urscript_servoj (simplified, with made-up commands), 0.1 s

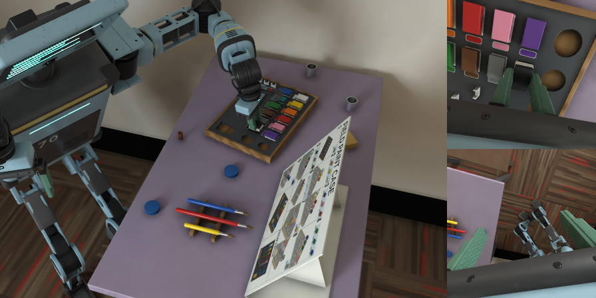R joints 155 44 -84 108 -56 109 -78, 404 -201 324, 0 0 -100, -52 -85 0, 110. L joints 102 96 -75 121 -100 87 -139, 372 517 51, 6 16 -98, 26 -96 -14, 25. Torso joints 357. Base. Camera 1124 -297 1060, -52 47 -71, 68 74 -1
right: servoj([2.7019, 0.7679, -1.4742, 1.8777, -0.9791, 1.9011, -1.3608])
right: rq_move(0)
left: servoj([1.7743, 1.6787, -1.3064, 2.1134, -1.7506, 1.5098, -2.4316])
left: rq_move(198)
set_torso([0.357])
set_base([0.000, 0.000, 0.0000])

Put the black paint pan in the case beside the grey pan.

right: servoj([2.7034, 0.7677, -1.4734, 1.8767, -0.9782, 1.9022, -1.3608])
left: servoj([1.7804, 1.6773, -1.3262, 2.1173, -1.7647, 1.5002, -2.4249])
left: rq_move(254)
